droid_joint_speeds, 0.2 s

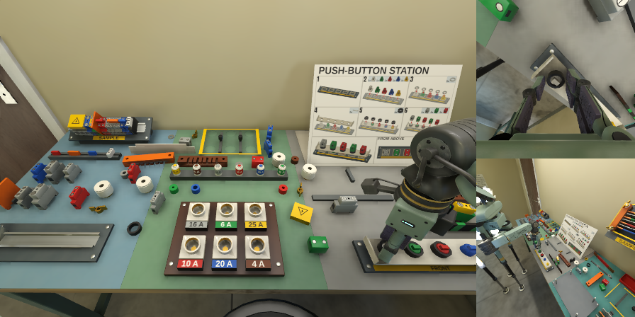R joints 94 105 -74 129 -72 100 -30, 526 -185 59, -6 -13 -99, 92 -39 0, 38. Torso joints 569. Base. Camera 232 31 484, 67 27 -69, 38 -93 0

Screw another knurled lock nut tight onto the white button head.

[0.00, 0.05, 0.09, -0.04, 0.08, 0.05, -0.02, 0.68, 0.000, 0.000, 0.000, 0.00]
